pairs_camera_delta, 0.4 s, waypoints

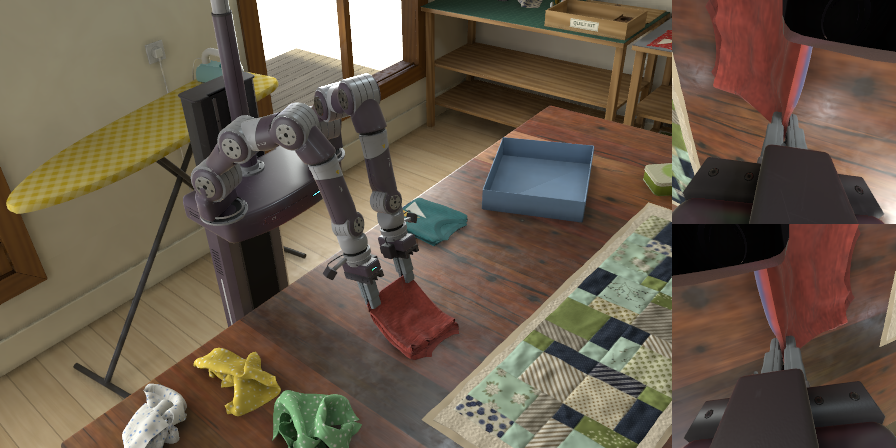R 94 198 1704, 29 88 37, 63 11 -76, 7. L 188 139 1775, 27 89 37, -64 -12 76, 8. Base. Camera 1214, -9 -82 -56

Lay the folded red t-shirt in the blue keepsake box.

R: position x=+3 y=-117 z=-99 rotation rx=+11.2 ry=-7.8 rz=+9.1 grip=-3 | L: position x=+7 y=-115 z=-101 rotation rx=+11.2 ry=-7.1 rz=+8.5 grip=-1 | base forward=+0 left=+0 turn_left=+0.0
